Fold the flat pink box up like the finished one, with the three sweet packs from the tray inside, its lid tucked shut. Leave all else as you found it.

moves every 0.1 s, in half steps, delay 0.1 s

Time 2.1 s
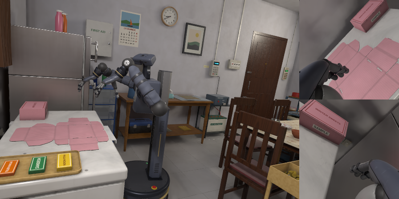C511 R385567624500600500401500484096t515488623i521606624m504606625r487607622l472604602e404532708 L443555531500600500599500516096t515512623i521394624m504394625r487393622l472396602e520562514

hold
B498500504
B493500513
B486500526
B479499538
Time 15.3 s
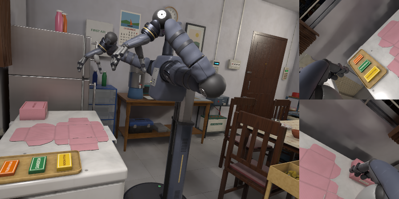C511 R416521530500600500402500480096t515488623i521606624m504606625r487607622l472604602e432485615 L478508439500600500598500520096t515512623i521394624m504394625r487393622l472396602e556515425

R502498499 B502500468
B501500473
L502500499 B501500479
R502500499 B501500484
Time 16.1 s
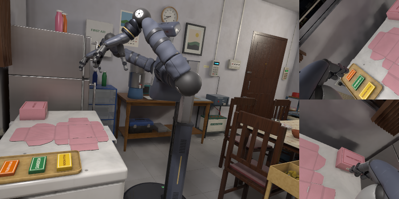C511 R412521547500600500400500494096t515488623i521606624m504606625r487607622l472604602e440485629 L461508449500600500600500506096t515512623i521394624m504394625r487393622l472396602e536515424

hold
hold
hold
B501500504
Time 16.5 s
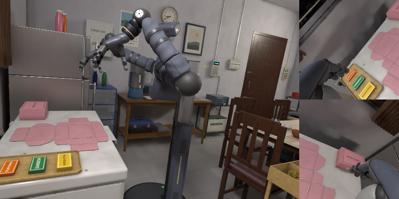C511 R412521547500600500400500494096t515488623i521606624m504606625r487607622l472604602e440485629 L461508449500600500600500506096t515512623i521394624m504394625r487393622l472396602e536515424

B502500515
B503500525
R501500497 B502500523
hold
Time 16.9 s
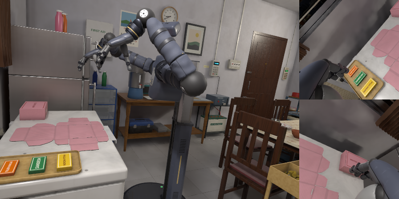C511 R412521540500600500401500488096t515488623i521606624m504606625r487607622l472604602e436485625 L466508445500600500599500511096t515512623i521394624m504394625r487393622l472396602e541515423

hold
hold
hold
hold
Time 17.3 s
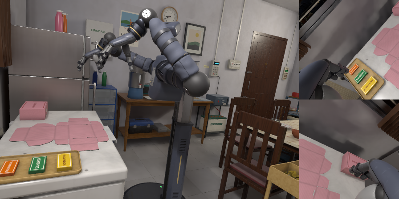C511 R413520540500600500401500488096t515488623i521606624m504606625r487607622l472604602e435485623 L467508445500600500599500512096t515512623i521394624m504394625r487393622l472396602e543515424

hold
hold
hold
hold
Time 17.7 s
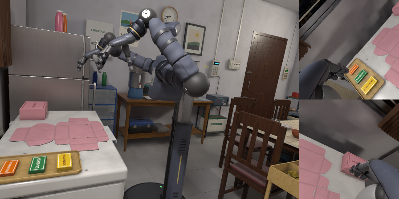C511 R413521539500600500401500488096t515488623i521606624m504606625r487607622l472604602e435485623 L467508444500600500599500512096t515512623i521394624m504394625r487393622l472396602e543515424

hold
R502502499499500498500
R507506493496500493500
R512512490493500488500
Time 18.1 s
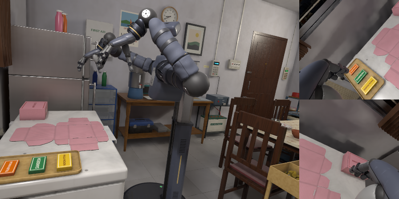C511 R413521539501600499401501488096t515488623i521606624m504606625r487607622l472604602e435485623 L467508445500600500599500512096t515512623i521394624m504394625r487393622l472396602e543515424

R519518488488500481500e496514505
R525522484485500476500e496516505
R532522480482502471500e495522503
R539522476478504464500e494530509
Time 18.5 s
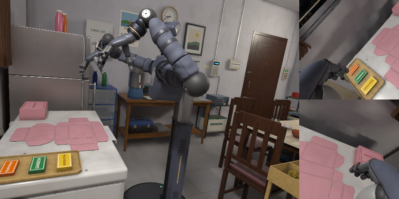C511 R419525535517598490402515487096t515488623i521606624m504606625r487607622l472604602e434488623 L467508445500600500599500512096t515512623i521394624m504394625r487393622l472396602e543515424

R546520471473504458500e494534509
R552518467470506453500e494538509
R556508465469508446500e494542509
R559498465469510439500e495548510
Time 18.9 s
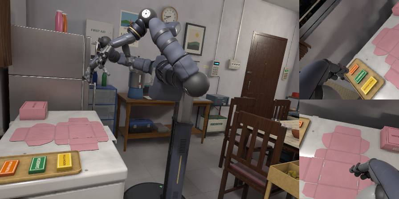C511 R431529527547583469412544485096t515488623i521606624m504606625r487607622l472604602e433496625 L467508444500600500599500512096t515512623i521394624m504394625r487393622l472396602e543515423

R557486467467514433500e497550514
R552472467466518427500e499554517
R545458470464520421500e501562516
R533444474466522415500e503566517
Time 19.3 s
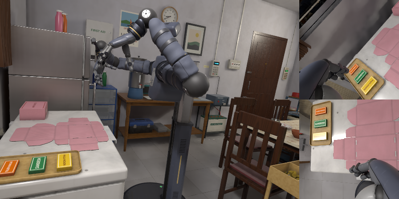C511 R444523519575538446443579478096t515488623i521606624m504606625r487607622l472604602e432507628 L467508444500600500599500512096t515512623i521394624m504394625r487393622l472396602e543515423

R517434482469524409500e506564517
R496428490472526402500e510566520
R473422498472526399500e512566516
R455422507473522397500e516568514
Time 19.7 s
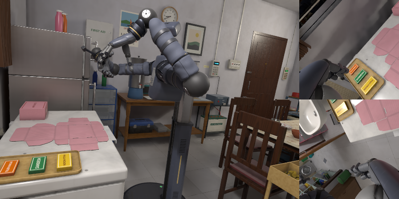C511 R446504515565470430502593462096t515488623i521606624m504606625r487607622l472604602e433521631 L467508444500600500599500512096t515512623i521394624m504394625r487393622l472396602e543515424

R445428514474516396500e517564513
R441436518477512396500e518558505
R442444520478506401500e518556503
R445454521479500402500e518550498
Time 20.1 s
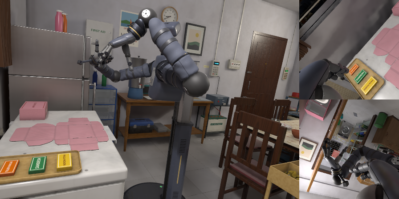C511 R431487518512425435560558445096t515488623i521606624m504606625r487607622l472604602e437534634 L467508445500600500599500512096t515512623i521394624m504394625r487393622l472396602e543515423

R445466521480494404500e519550493
R443480519482490407500e520550490
R445498514486486407500e520548490
R445516511489484408500e522546491
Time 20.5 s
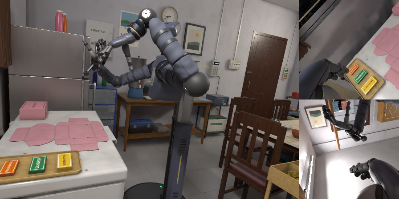C511 R416481522459428444583495445096t515488623i521606624m504606625r487607622l472604602e441545633 L467508445500600500599500512096t515512623i521394624m504394625r487393622l472396602e543515423

R450530508491480411500e524544492
R460542504492476413500e524542492
R471552499494474416500e526542493
R481560496498472418500e527540495
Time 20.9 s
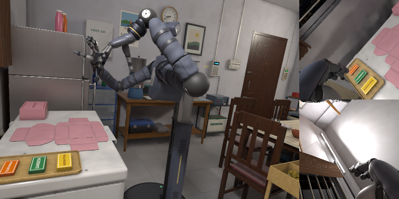C511 R405491523431465437568438460096t515488623i521606624m504606625r487607622l472604602e445554632 L467508445500600500599500512096t515512623i521394624m504394625r487393622l472396602e543515423

R487568499500474422500e529536501
R492582505505476429500e531534511
R492600517513480435500e533532526
R491614531522484441500e539528539
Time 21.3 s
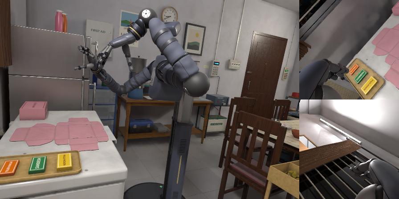C511 R402509523436508423529410467096t515488623i521606624m504606625r487607622l472604602e452562633 L467508444500600500599500512096t515512623i521394624m504394625r487393622l472396602e543515424

R500626545528486451500e542522552
R510630557533488458500e544516562
R520626565535488462500e545510564
R530612566533484465500e543502561
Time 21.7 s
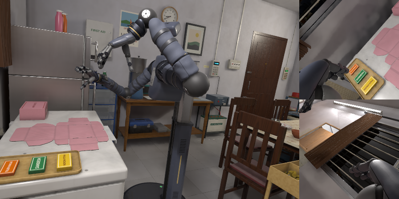C511 R403539534454546424500414448096t515488623i521606624m504606625r487607622l472604602e461567644 L467508445500600500599500512096t515512623i521394624m504394625r487393622l472396602e543515423

R538594561527482471500e538498556
R542580556523484476500e534494550
R543566553519484478500e532492544
R541550547516484480500e527492535
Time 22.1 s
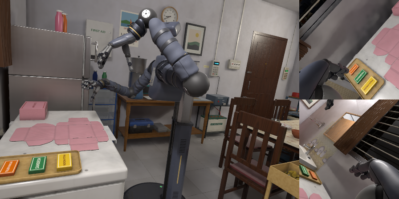C511 R413560548475568431491427432096t515488623i521606624m504606625r487607622l472604602e470567657 L467508445500600500599500512096t515512623i521394624m504394625r487393622l472396602e543515423

R536536539512486485500
R530528529510488489500
R523520521506492491500
R516512514503494493500
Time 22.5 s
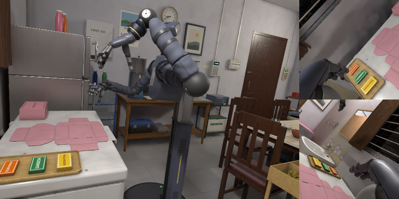C511 R421568556490576435491434425096t515488623i521606624m504606625r487607622l472604602e475566663 L467508445500600500599500512096t515512623i521394624m504394625r487393622l472396602e543515424

R507504507502498496500
R501502502502500499500
R500500500
hold
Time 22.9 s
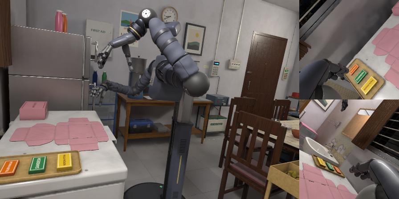C511 R423569557492577436491436424096t515488623i521606624m504606625r487607622l472604602e476565665 L467508445500600500599500512096t515512623i521394624m504394625r487393622l472396602e543515424

hold
Lt504498501i500498499
Lt531479502i501490496m500493499r500498499
Lt555449491i503474485m500482496r499488496l498496498
Lt554422471i505467477m500469489r497480491l494491493
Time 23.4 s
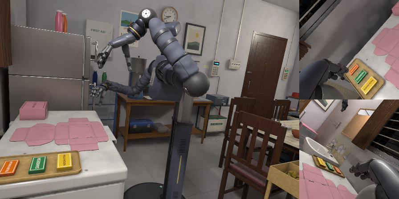C511 R423569557492577436491436424096t515488623i521606624m504606625r487607622l472604602e476565665 L467508445500600500599500512096t535501625i522390622m504389625r487392621l472395602e543515424

Lt519413454i505473478m500463480r496468480l490485487
Lt489434461i503483483m500476485r496476483l491485485
Lt480464478i501493492m500489491r498487488
Lt486486492i500496495m501495494r499496495l497494493
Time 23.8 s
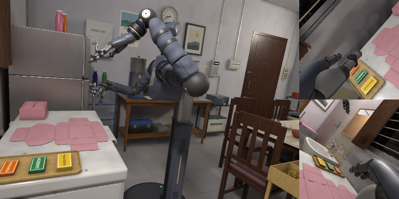C511 R423569557492577436491436424096t515488623i521606624m504606625r487607622l472604602e476565665 L467508445500600500599500512036t568406580i526359600m504351607r483359602l463382591e543515424

Lt492494497r500497496
Lt495496498m500497497
L501502497
L498504494l499498497
